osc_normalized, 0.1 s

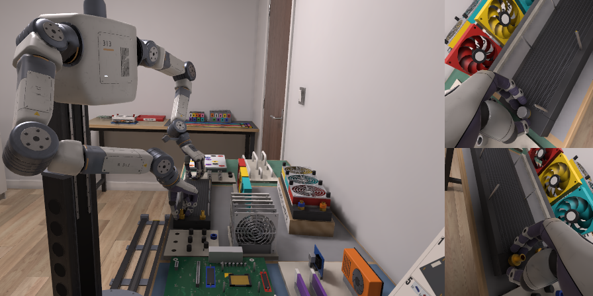R 393 -31 847, 1 -1 -100, 29 96 0, 23, tips 14 28 124, 24 66 125, 6 66 125, -10 40 62, -21 39 57. L 247 336 849, 0 0 -100, -99 12 0, 22, tips 15 -29 124, 24 -66 125, 6 -66 125, -10 -41 63, -22 -40 57. Base. Camera 888 -906 1299, -37 90 -22, 92 39 3

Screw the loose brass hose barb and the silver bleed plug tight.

[0.007, -0.004, -0.001, 0.004, 0.000, 0.022, 0.53, 0.000, 0.000, 0.000, 0.000, 0.000, 0.000, 0.000, 0.000, 0.000, 0.000, 0.000, 0.000, 0.002, -0.005, 0.007, 0.003, 0.000, -0.002, 0.004, -0.002, 0.316, 0.53, 0.000, 0.000, 0.000, 0.000, 0.000, 0.000, 0.000, 0.000, 0.000, 0.000, 0.000, 0.000, 0.005, 0.000, 0.007, 0.000, 0.000, 0.000]
